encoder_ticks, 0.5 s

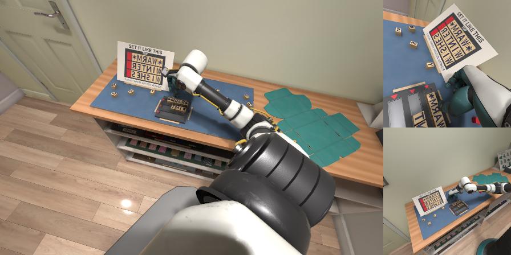R joints 11 49 114 38 -76 37, 495 -415 68, 3 12 -99, 96 -29 0, 19, tips 15 23 124, 15 71 125, 7 43 74, -10 40 66, -22 39 59. Torso joints 267. Base. Head -47 52. Camera 90 -60 567, 34 -45 -83, -73 -68 7
2178,2611,3340,2477,1179,2470,19,15,23,124,15,71,125,7,43,74,-10,40,66,-22,39,59,267,0,0,2048,1513,2641

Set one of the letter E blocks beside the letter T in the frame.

2213,2761,3160,2883,1295,1952,19,15,24,125,15,71,125,7,44,75,-10,40,65,-21,39,59,267,0,0,2048,1513,2641
